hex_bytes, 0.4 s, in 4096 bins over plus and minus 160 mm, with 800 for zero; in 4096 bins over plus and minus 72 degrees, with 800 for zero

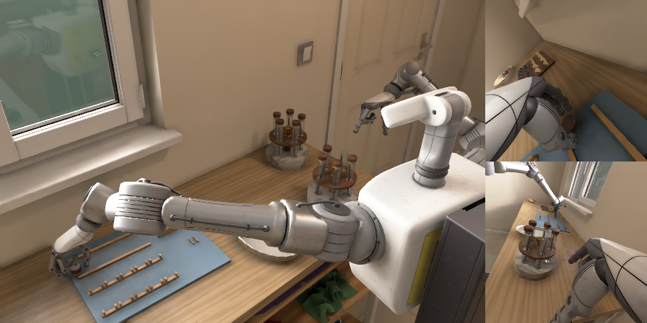R 458 774 1408, -12 93 -35, -97 -18 -16, 73, tips 9 -10 133, 16 112 134, 7 47 80, -11 43 71. L -482 923 897, 0 100 0, 86 0 50, 43, tips 14 -21 134, 25 -80 135, 7 -80 136, -11 -44 71. Base. Camera 1799, 0 54 84, 100 1 0

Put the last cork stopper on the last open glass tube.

8008008008008008004BA8008008008008008008008008008008008007FB801804800800800A5D8087C97FF80082D80080083A800800800800800800800
